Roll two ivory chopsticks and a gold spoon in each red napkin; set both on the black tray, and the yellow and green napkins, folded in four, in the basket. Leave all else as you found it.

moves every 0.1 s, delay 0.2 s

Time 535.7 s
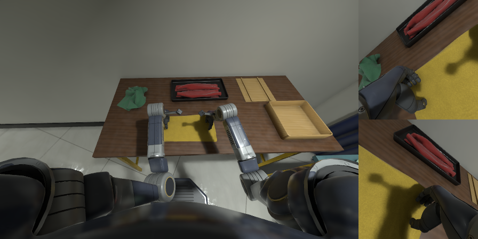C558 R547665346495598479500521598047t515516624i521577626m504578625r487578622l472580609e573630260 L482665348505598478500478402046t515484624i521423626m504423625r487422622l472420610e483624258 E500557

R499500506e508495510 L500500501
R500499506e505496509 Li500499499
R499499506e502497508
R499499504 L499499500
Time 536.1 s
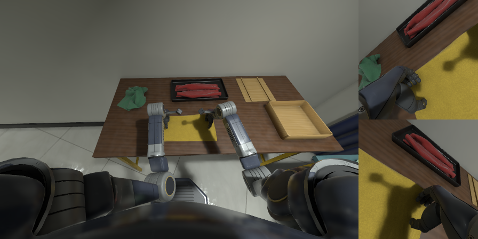C558 R547665349495598478500522598047t515516624i521577626m504578625r487578622l472580609e576628263 L482665348505598478500478402046t515484624i521423626m504423625r487422622l472420610e483624258 E500557

R499500502
Li500500501
L500500499
R500499499
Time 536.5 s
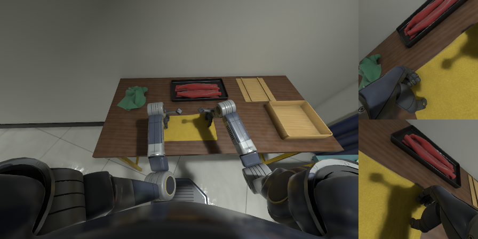C558 R547665351495598479500521598047t515516624i521577626m504578625r487578622l472580609e576627265 L481665349505598478500478402046t515484624i521422625m504423625r487422622l472420610e484624258 E500557

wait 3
R499500499
hold
R499501499 L500501499
R500501500
R500500502 Li499500499
R500500504 L499501500
R499500506
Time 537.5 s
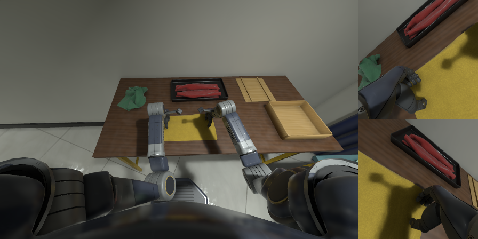C558 R547665351495598479500521598046t515516624i521577625m504577625r487578622l472580609e576627265 L482665349505598479500479402046t515484624i521423626m504423625r487422622l472420610e484624259 E500557

R499500507 L499500501
R499500507i500501500 Li501499501
R499500507 L500500501m500498501
R500500506i499502500m501502501 Le505497503
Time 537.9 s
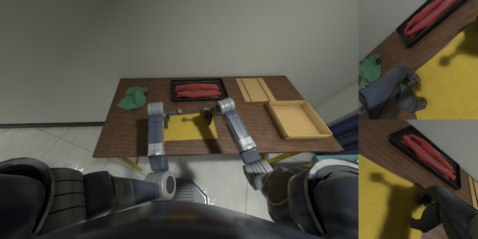C558 R547665354495598479500521598046t515516624i521577625m504577625r487578622l472580609e577626268 L482665349505598478500478402045t515484624i520423625m504424625r487422622l472420610e484624259 E500557

R500500504 Lm500498501
R500500503 L499500500
Lm500497501
Rm500503501
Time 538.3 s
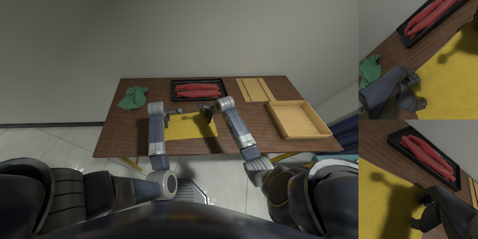C558 R547665357495598479499521598046t515516624i520578625m505577625r487578622l472580609e578625271 L482665350505598479500479402046t515484624i521423625m504423625r487422622l472420610e485623259 E500557

Ri501501500
Rm499503500
R499500499t500499500r500501500 Li500499500m500497501r500499500l500499500
R499497499500499500500m499503500 L499498499500501500500m500496501
R499493499500498500500t500499500m500504501l500501500 L499494499501502500500t500501501i499498500m500495501l500499500
R500488499501497500500m500501500 L499489498502503499500t500501500i500499500
R499485498502496500500t500499500r500501500l500501500 L500485497502504499500t500501500i500499500m500500499r500499500l500499500
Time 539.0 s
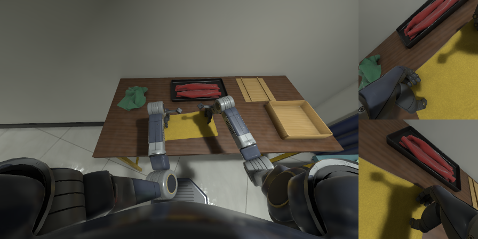C558 R546664357495598479499521598048t515516624i521579625m504579625r487579622l472580609e578625271 L482664350505598479500478402047t515484624i521422626m504422626r487421622l472420610e485623260 E500557

R499485498503494500500m500499500 L500485497502505500500m500502499
R499488499502493500500t500498500i500501500r500501500l500501500 L500487497502506500500t500501500i500499500m500501499r500499500l500498500
R498491500502493500500t500499500r500501500 L501491496502507500500r500499500
R497493500502492500500t500499500i500501500r500501500l500501500 L501494496502508500500t500502500r500499500
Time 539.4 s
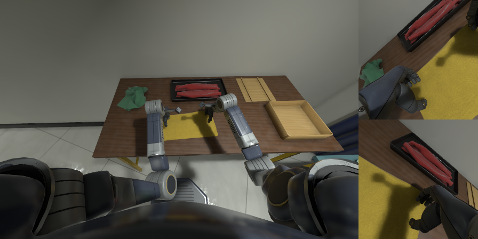C558 R547659357497598481493519598050t515515624i521579625m504580625r487579622l472581609e579624271 L482659349504598481494481402050t515485624i521421626m504420626r487421622l472419610e485623259 E500557

R495494501502490500500 L503495495502510499500
R493495502502488501500t500499500i500501500m500501500r500501500l500501500 L505495494502512499500i500499500m500499500r500499500
R491495502502486501500 L507495493502513499500
R490495503503484501500t500499500i500501500r500501500l500501500 L508496493502514499500i500499500r500499500l500499500
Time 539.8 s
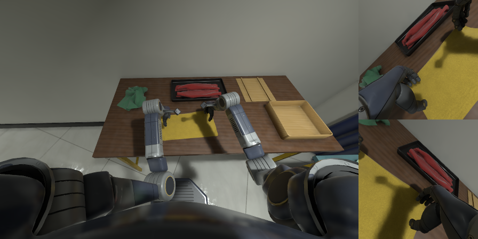C558 R546656357499599483480516597051t515514624i521580625m504580626r487580622l472582609e580624272 L483656348502599484482484403051t515486624i521420626m504420625r487420622l472417610e483624258 E500557

R489496504503483501500i500501500e507492510 L509496492502515499500i500499500r500499500
R488496504502482501500t500499500i500501500m500501500r500501500l500501500 L510496492502515499500t500501500i500499500m500499500r500499500l500499500
R487496504502482502500 L512496492503516499500
R486496503502482502500t500499500i500501500m500501500r500501500 L512497491503517499500t500502500i500499500r500499500l500499500e499501499
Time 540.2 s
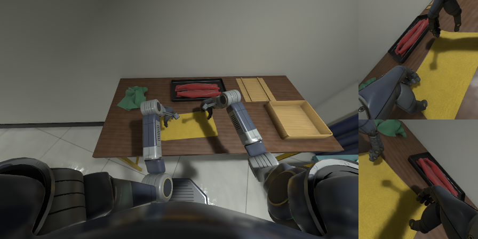C558 R541654359501599487458512590053t515513624i521581625m504581626r487581622l472584609e582621275 L486654345500599487461488409053t515487624i521419626m504419625r487419622l472416610e481625257 E500557

R486497503502482501500 L512497491502516499500
R486497503502482501500t500499500i500501500m500501500r500501500l500501500 L512497492502516499500i500499500m500499500r500499500
R486497503502482502500 L512498493502516499500
R487498503502483502500t500499500i500501500r500501500 L511499493502515499500i500499500r500499500l501499500
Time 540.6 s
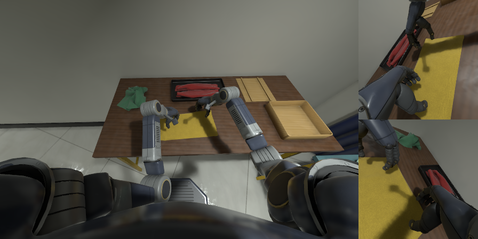C558 R536653361502599490435509575055t515512624i521582625m504582626r487582622l472584609e584618280 L492653342498600491440492421055t514488624i521418626m504418625r487418622l472415610e479626256 E500557

R488499501501484501500 L511499494501514499500
R489499500501485501500t500499500m500501500 L510499495501513499500t501501500m500499500
R489499499501486501500 L511499495501513499500
R489500499500486501500i500501500r500501500l500501500 L511501496502513499500i500499500r500499500
